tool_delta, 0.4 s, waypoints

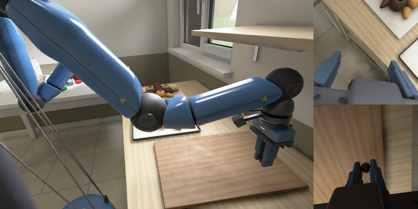R 284 369 381, 1 100 0, 16 0 -99, 19. L -310 286 972, 35 85 39, 74 0 -67, 94. Base. Camera 459, -3 43 90, 100 6 0

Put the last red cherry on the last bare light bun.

R424373500500503500498 L500500500 B500500500
